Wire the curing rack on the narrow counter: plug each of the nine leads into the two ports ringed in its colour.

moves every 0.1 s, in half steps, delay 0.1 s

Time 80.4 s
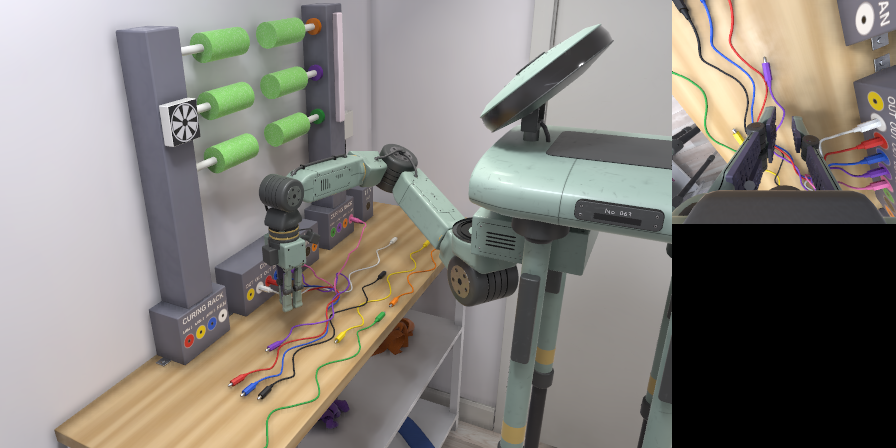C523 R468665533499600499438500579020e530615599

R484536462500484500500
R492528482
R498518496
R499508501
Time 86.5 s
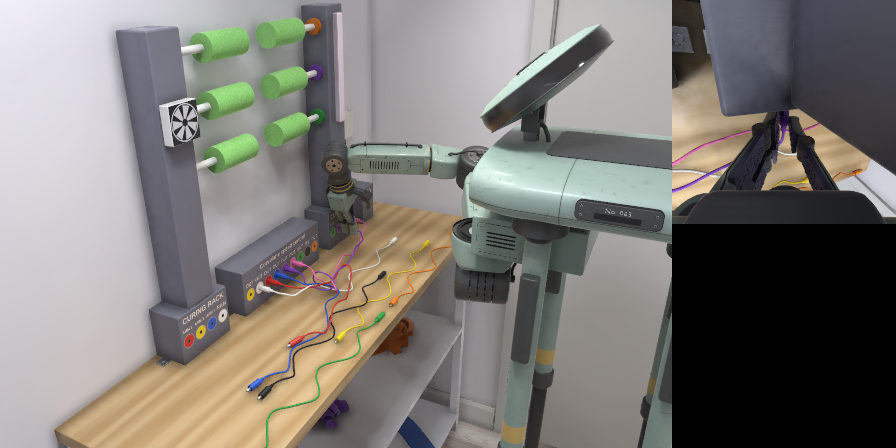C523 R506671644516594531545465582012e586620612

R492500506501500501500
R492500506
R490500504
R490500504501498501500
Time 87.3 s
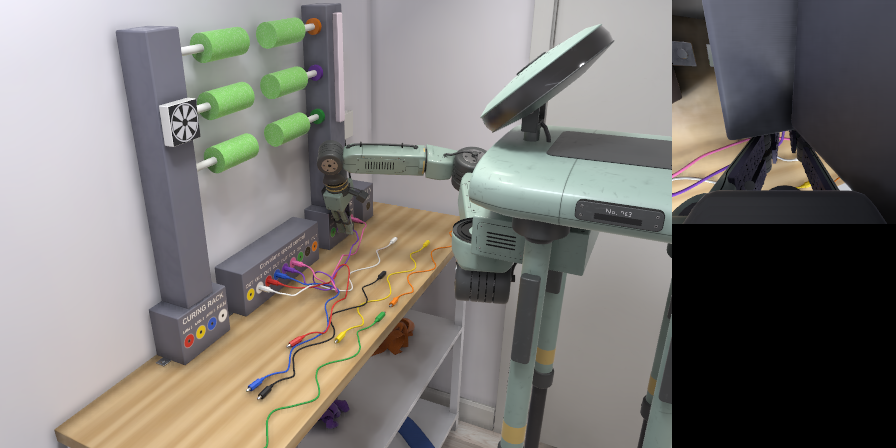C523 R503671646515594532545465582012e583621612

R487500507503498503500
R486500509
R487500507
R493500504502500504500
R496500502503500503500
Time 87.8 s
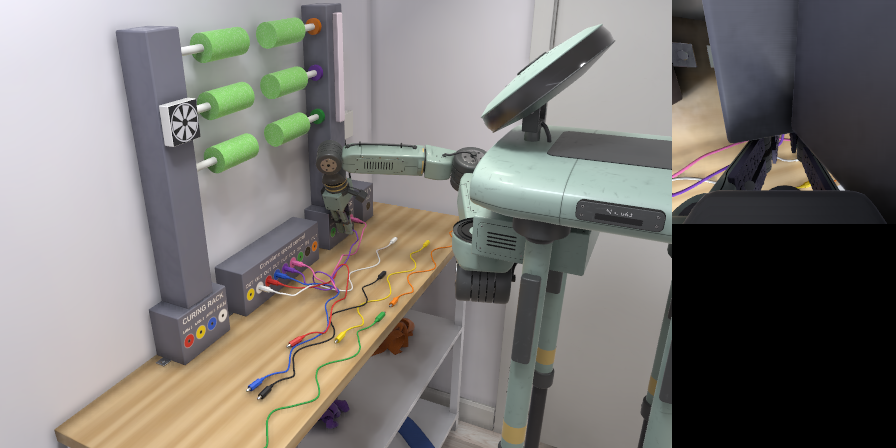C523 R503671646516594531544465582012e582621612

R501500499501500501500
R503498497500500500500
hold
hold
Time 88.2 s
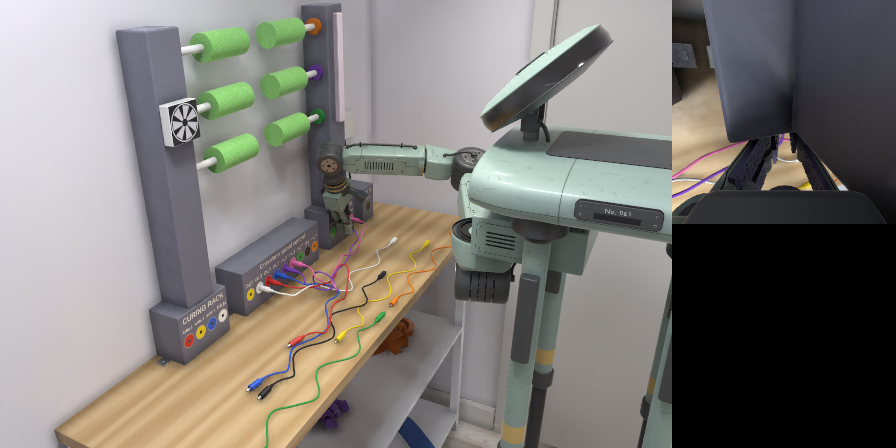C523 R503671646516593532545465582012e583621612

R500498500
hold
hold
hold
R500500500
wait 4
R500500500500500500510
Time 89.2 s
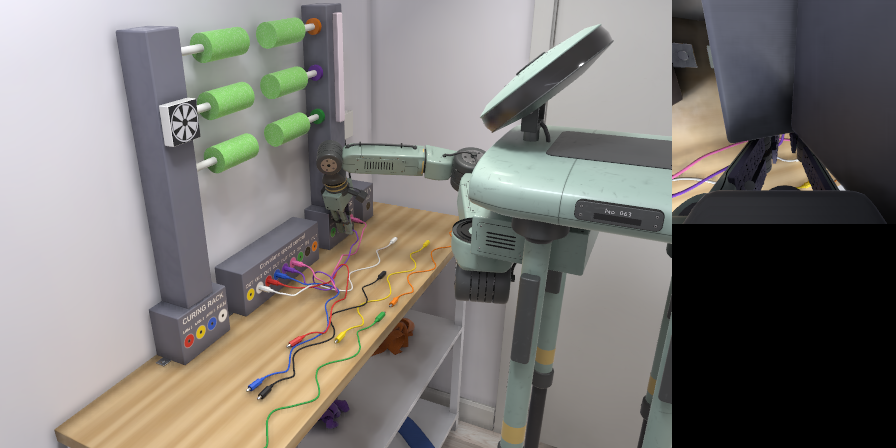C523 R503671646516594531545465582012e582621613

R500500500500500500508
hold
hold
R506492494
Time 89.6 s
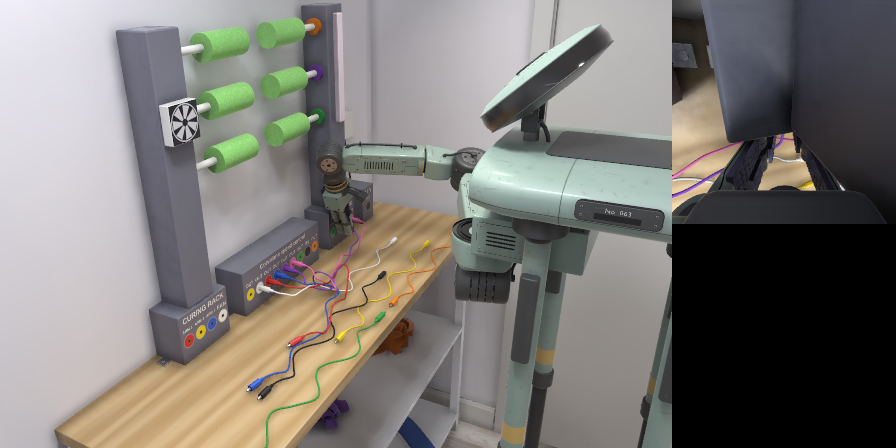C523 R503671646516594531545465582020e582621613

R517480483500502500500
R526468472500508503500
R533460465499518504500
R535464472497528506500
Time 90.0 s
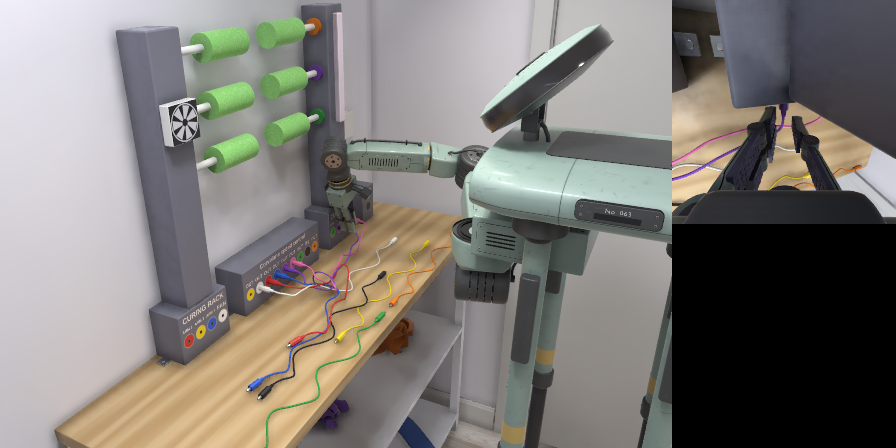C523 R507667642516594531548465581020e585620612

R531480485496534507500e521484490
R528494499497538509500
R526500505497540509500
R526502505496540510500
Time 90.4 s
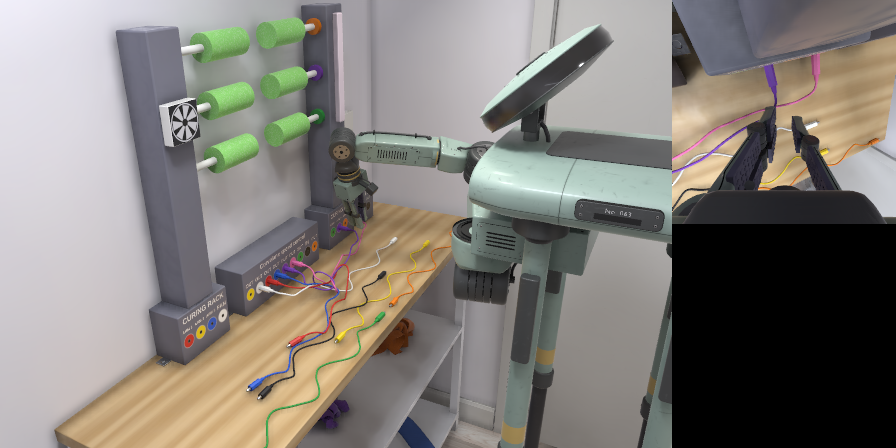C523 R513663639517595526568470567020e590617610

R526502505496540510500
R526502505497540509500
R524502506499540510500
R524502506499538510500e522500494
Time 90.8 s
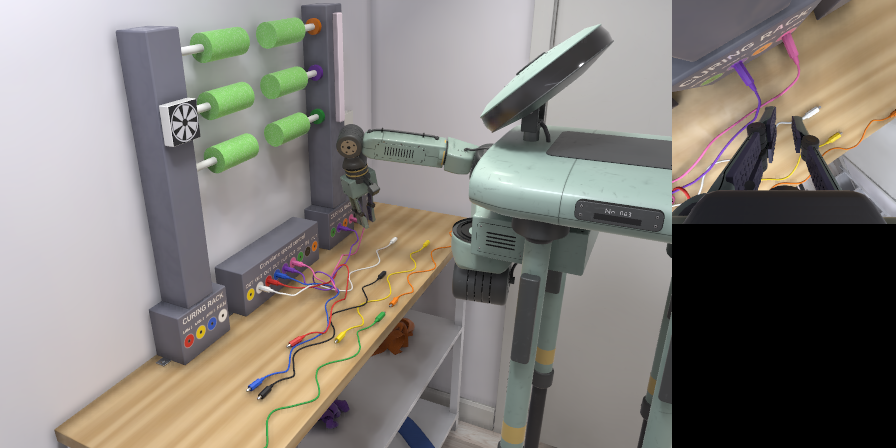C523 R518663640517597518586476546020e594618609

R526502505497538509500e524498492
R526502505497538509500e524500492
R524502506496540510500e524504492
R526502508497540511500
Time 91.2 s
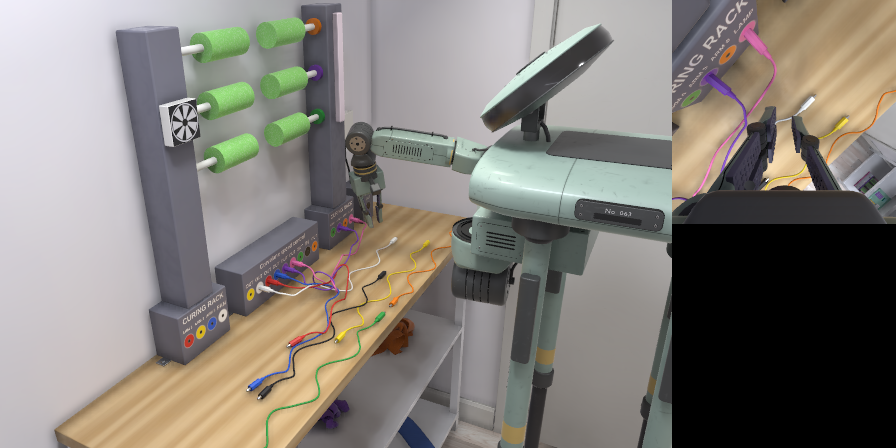C523 R523664642515598513596483521020e599619608

R524502506499538510500
R526502505497538509500
R526502505497538509500
R526502505496540510500
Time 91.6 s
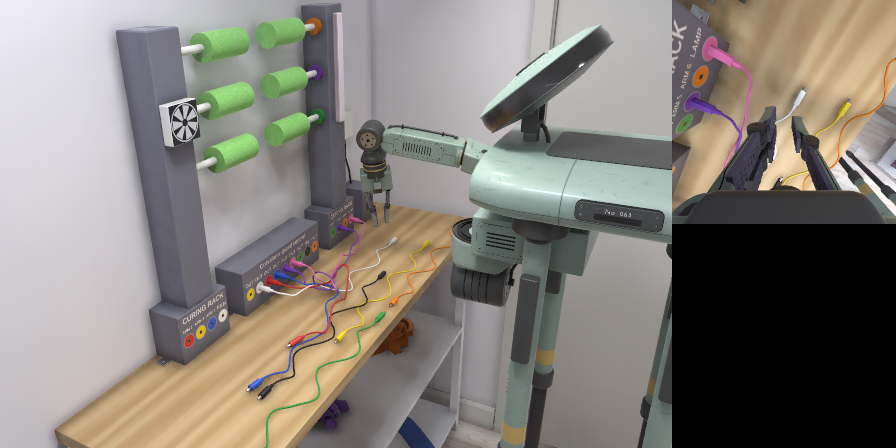C523 R528664643511599507599490494020e604620606

R526502505496540510500e528500488
R523506505497538509500
R520514505499538510500
R516524504497534509500
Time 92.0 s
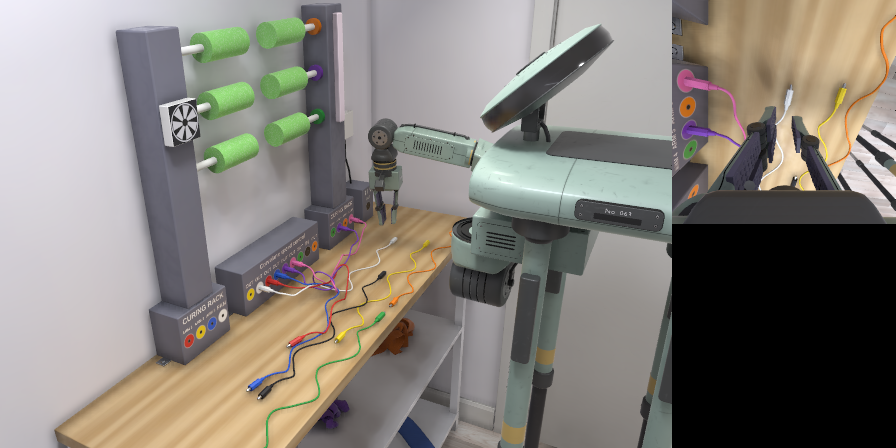C523 R533665644505600503594496466020e610621604

R511532505499526507500
R506532503499516504500
R503524500
R500512500
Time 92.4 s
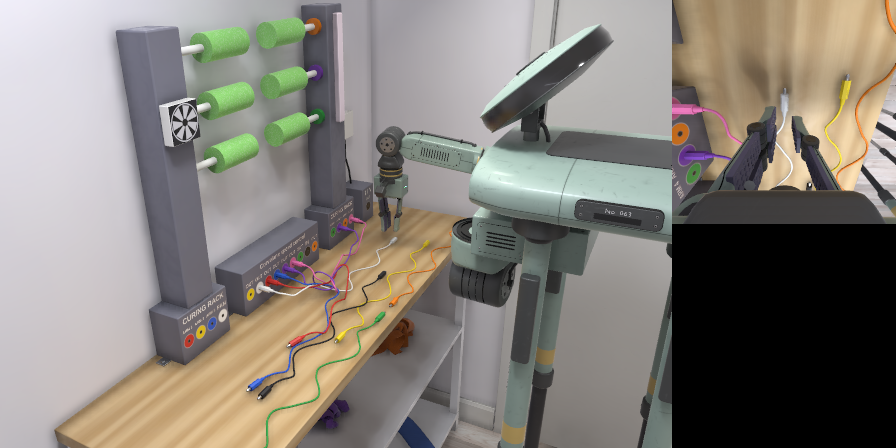C523 R535671645501600501587500451020e614625603

hold
R500502500
hold
hold
R501516501
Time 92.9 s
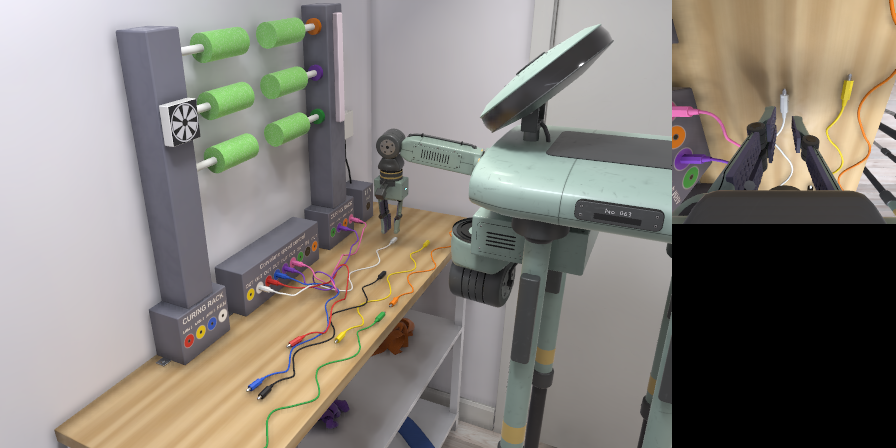C523 R535672645501600501587500451020e614626603

R503534503500502500500e506510500
R503544503
R501540501
R500530500
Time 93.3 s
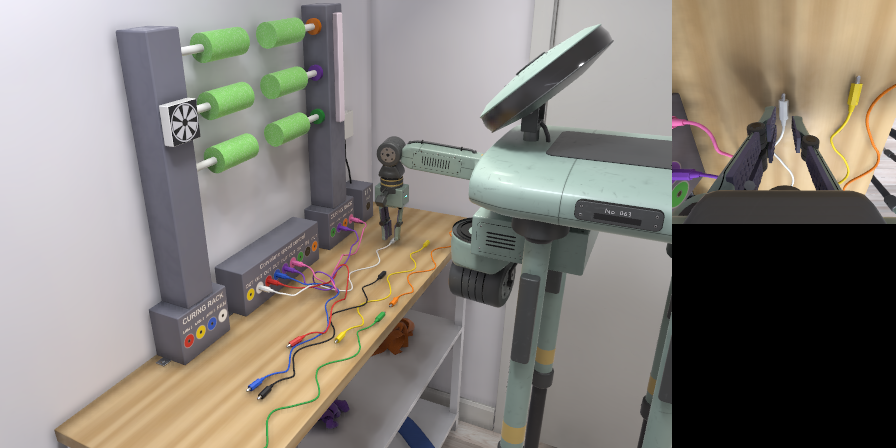C523 R536679645501600501587500451020e615628604

R500520500
R500512500
hold
hold
